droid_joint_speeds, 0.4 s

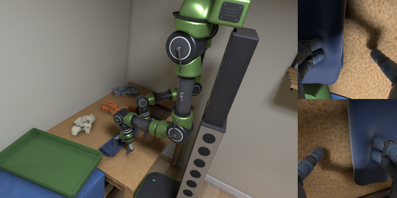R joints -39 -10 90 18 -98 47, 305 -28 34, 25 -4 -97, 96 -13 25, 74, tips 0 -46 145, 12 44 146, -12 44 147. L joints -11 -15 95 1 -106 3, 333 173 35, 24 -3 -97, -96 14 -25, 75, tips 0 46 146, 12 -45 147, -12 -45 147. Torso joints 797. Base. Camera -36 956 939, 25 -81 -52, -92 -37 13

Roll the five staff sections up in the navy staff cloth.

[0.15, -0.13, 0.33, 0.02, -0.10, -0.19, 0.41, 0.000, 0.000, 0.000, 0.000, 0.000, 0.000, 0.000, 0.006, 0.000, -0.01, 0.00, 0.00, 0.00, 0.00, 0.01, 0.41, 0.000, 0.000, 0.000, 0.000, 0.000, 0.000, 0.000, 0.003, 0.000, 0.000, 0.000, 0.000, 0.000]
